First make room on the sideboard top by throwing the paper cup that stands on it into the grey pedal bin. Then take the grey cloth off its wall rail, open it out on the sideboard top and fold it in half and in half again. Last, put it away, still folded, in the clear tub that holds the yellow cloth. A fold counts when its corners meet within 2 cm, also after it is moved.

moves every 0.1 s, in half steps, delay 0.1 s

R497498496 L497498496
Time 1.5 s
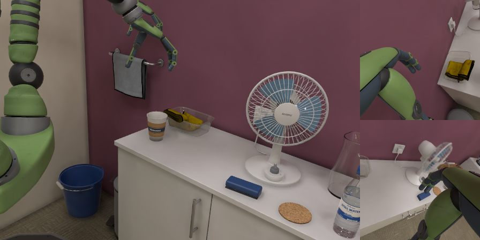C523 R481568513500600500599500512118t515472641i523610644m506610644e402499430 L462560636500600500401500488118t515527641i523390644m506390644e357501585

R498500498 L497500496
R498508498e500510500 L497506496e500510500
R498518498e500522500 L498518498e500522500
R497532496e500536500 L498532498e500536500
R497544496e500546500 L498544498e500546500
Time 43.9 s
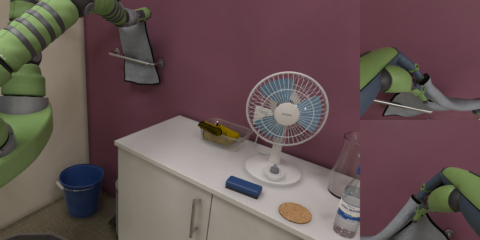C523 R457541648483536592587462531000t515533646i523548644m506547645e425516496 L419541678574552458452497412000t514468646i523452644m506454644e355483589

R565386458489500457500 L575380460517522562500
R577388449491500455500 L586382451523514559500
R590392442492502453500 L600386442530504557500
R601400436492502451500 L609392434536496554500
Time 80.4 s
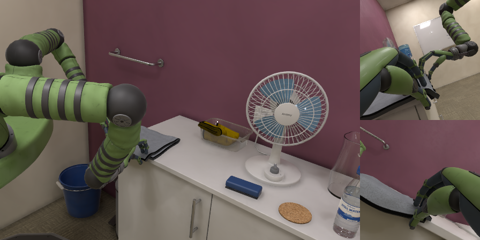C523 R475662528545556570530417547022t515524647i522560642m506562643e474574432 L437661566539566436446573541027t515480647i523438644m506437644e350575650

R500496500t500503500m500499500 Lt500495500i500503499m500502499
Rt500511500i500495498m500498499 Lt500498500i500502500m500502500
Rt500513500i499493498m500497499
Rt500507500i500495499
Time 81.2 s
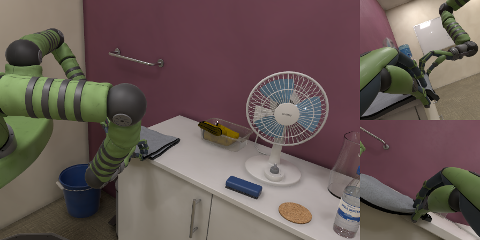C523 R475661528545556570530417547009t515532646i522555643m506558643e474574432 L437661566539566436446573541015t515472647i523444643m506441643e350575650

Rt500499500 Lt501483498i499510497m500508498
R500496498t500498500 L498496498t501491499i499507499m500506499
Ri501501500 Lt501491499i499508499
R500496498t500505500i500498500m500499500 Lt500493499i499506499m500505499
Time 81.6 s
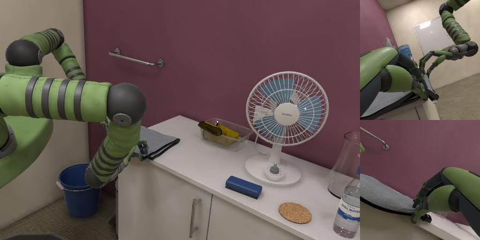C523 R475661528545556570530417547011t515530646i522555643m506557643e474573432 L437661566539566436446573541002t515464646i522449642m506445643e350575650

Rt501511499i499495498m500497499 Lt500496500i500504500m500504500
Rt501516499i499492497m500495498 L500498498t500497500i500502500
Rt501519498i499490496m500493497 Lt501493499i499505498m500504499
R500496498t501519497i499490496m500492497 L500496498t501492499i499505498
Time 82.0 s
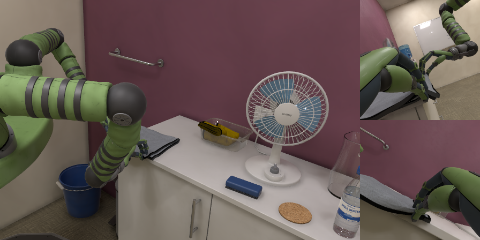C523 R475661528544556570530417547004t516535646i523553643m506556643e474573432 L437661566539566436446573541003t515466646i523450643m506447643e350575650

Rt501519497 Lt501486499i499508497m499506498
R500494498i498490496 Lt502480498i498511496m499507498
Rt500520497i498489496m500492497 Li498511495m500508497
Lt502480497
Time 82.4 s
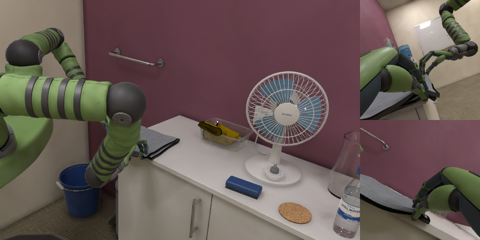C523 R475660528545556570530417547003t516535646i523552642m506555643e474573432 L437660566539566436446573541001t515465646i523451643m506448644e350575650

R500492500 L502492498
R503482505 L504480501
R508470509 L507470503i498511495
R511464512 L509462506
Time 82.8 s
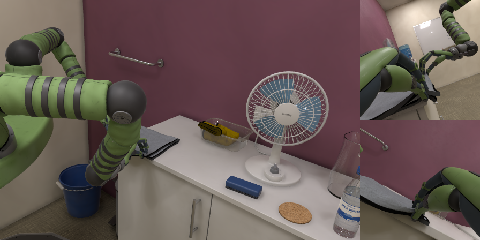C523 R476658529545556570530417547003t516535646i523552642m507555643e474571432 L438658566539566436446573542000t515465646i523451643m507448644e351573650

R508466511 L509466504
hold
R500488502 Lm499508497
hold
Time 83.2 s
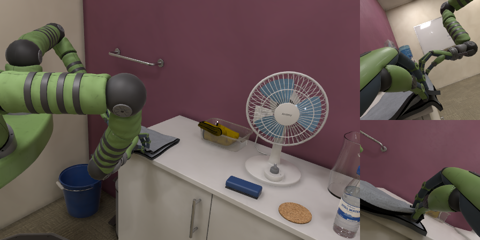C523 R477654530544556570530417547003t516535646i523552642m507555643e474567432 L439655567539566436446573542000t515465646i523451643m507448644e351569650

hold
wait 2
R520470526498500500500 L514474519495500503500e510480498
R540442553495500503500 L529452543489500506500
R557416578493500504500 L543432560486500511500
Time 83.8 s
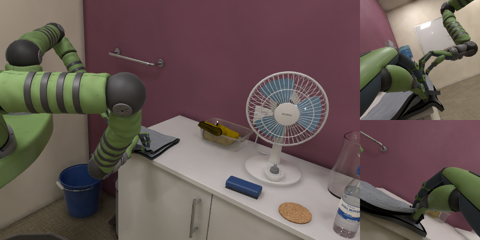C523 R479653532544556570531417547003t516535646i523551642m507555643e473564433 L440653568539565435445573540000t515465646i523451643m506449644e352566649

R561408587491500506500 L547426568484500512500
R561406587491500506500 L549424569486500511500
R559406588491500506500 L549424569486500511500e532436489
R559408588493500504500 L549426569488500509500
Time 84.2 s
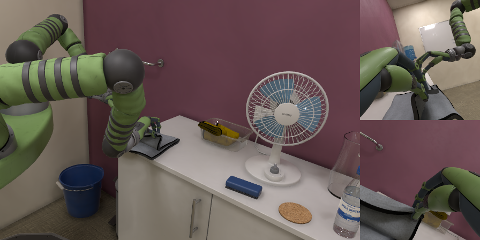C523 R488640545543561567533421551003t516535646i523551642m507555643e470549439 L448642578535562430441573535000t515465646i523451643m506449644e358554648

R557410586493500504500 L549428569489500508500
R556412584495500503500 L547430570491500506500
R554416581495500503500 L546430564491500506500
R544428564496500503500 L537440551
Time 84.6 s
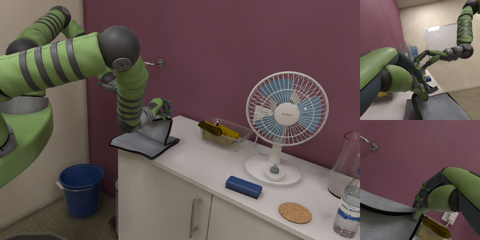C523 R498627559541565564535424554003t516535646i523551642m507555643e467539445 L455631589532560426437572531000t515465646i523451643m506449644e363546646

R529446543 L525456533e511478492
R509476506502500500500 L508480507502500500500e500496498
R491506475504500497500 L490504482505500497500e490506502
R473532448507500496500 L477524458509500492500
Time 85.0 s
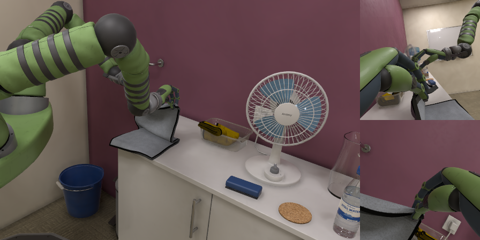C523 R502619565540566564535424555003t516535646i523551642m507555643e465536446 L459625594531559425437571530000t515465646i523451643m506449644e363543645

R463550432509500494500 L468538443510498490500
R457560423509500494500 L464546436512500489500
R456568419509500494500 L461552433512500489500
R455572422507500494500 L459556433514500491500
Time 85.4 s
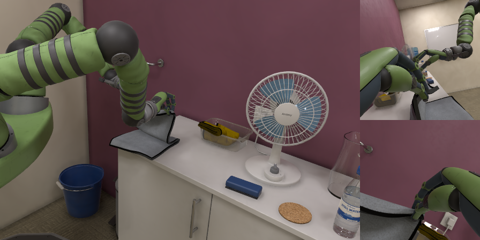C523 R497627555542562566533421552003t516535646i523551642m507555643e468542441 L455631587534561429440573533000t515465646i523451643m506449644e360547646

R453574424507500496500 L459560431512500491500e476556513
R456574425507500496500 L460558435512500491500e474562512
R458572427 L462558436511500492500
R461566433505500497500 L465554442511500492500
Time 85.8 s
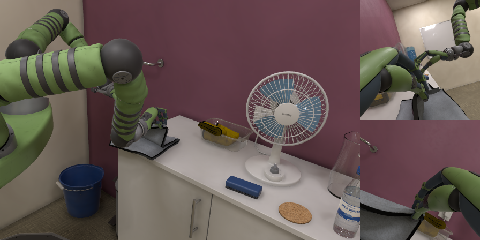C523 R490638544544558569531419549003t516535646i523551642m507555643e471553436 L449641577538564433444573538000t515465646i523451643m506449644e356556648

R465562440 L468550445
R469556447 L469544451505500497500t501479497
R472550455 L473540457
R475548458i498489496 L476538462
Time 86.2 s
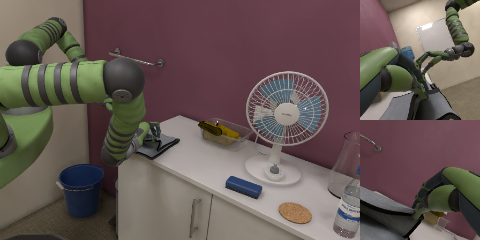C523 R485648535544556570531417547003t516535646i523551642m507555643e473561432 L445649569540565435446573541000t515465646i523451643m506449644e354565649

R476542464 L477536466502502500500e493544504
R482532473t501521497 L484524475e492536502
L489514486e492518502
Le500508500
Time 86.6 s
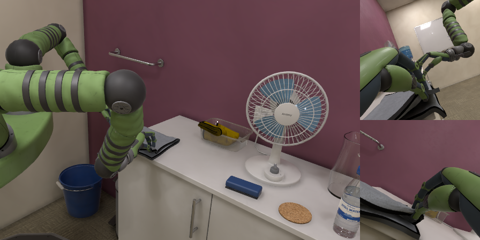C523 R482654530544556570530417547003t516535646i523551643m507554643e474566430 L442654564539566436446573542000t515465646i523451643m506449644e352571650

hold
hold
hold
R516472525498500500500 L513474522496500503500
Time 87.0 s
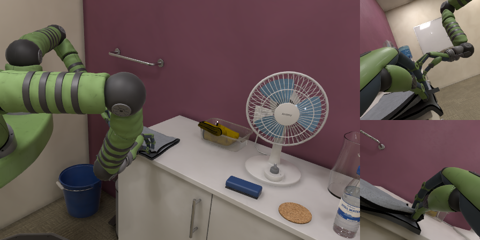C523 R482655530544556570531417547003t516535646i524551643m507554643e474566430 L441654564539566436446573542000t515465646i523451643m506449644e353571650

R531444553496500503500 L528452545491500506500
R547420578495500503500 L539432567489500508500
R553412587495500503500 L544424575488500511500e530416490
R553410589493500504500 L545422576488500511500
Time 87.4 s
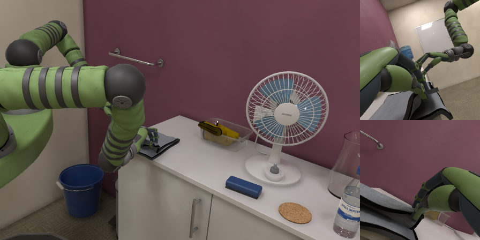C523 R487647537544558569532419549003t516535646i524551643m507554643e472557435 L445648571537564433444573539000t515465646i523451643m506449644e357560649

R553410589493500504500 L544420575486500509500
R554408591495500503500 L544422575486500509500
R554410591495500503500 L544422575488500509500
R554410591496500503500 L544422575488500509500e521446485
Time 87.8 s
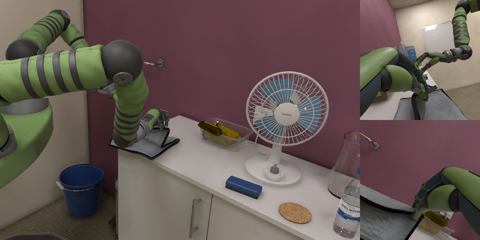C523 R495634552542562566533421552003t516535646i523551643m507554643e469546441 L452636583533561428440572534000t515465646i523451643m506449644e361549647

R556410590496500503500 L542424575489500508500
R553416587496500503500 L539428571489498508500
R550424583495500503500 L539434567489498508500
R545438578495500503500 L535444562489500508500
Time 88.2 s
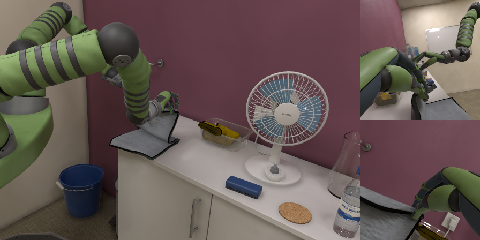C523 R504621566541564565534423554003t516535646i524551643m507554643e466539448 L459624594531558425436571529000t515465646i523451643m506449644e364542644

R539450571493500504500 L532454555491500506500
R529466549 L522468538
hold
hold
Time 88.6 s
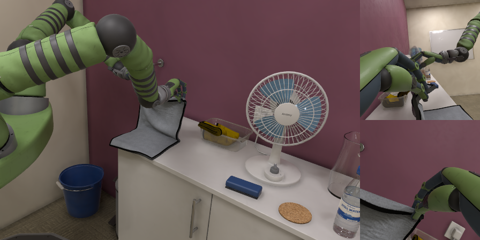C523 R510614576540567563536426557003t516535646i524551643m507554643e464536454 L464618602529556422434570526000t515465646i523451643m506449644e367540643

hold
hold
hold
R498498498
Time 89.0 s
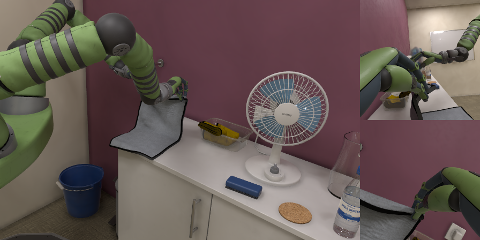C523 R511614577540567563536426557003t516535646i524551643m507554643e464536454 L464617603529556422434570526000t515465646i523451643m506448644e367540643

hold
hold
hold
hold
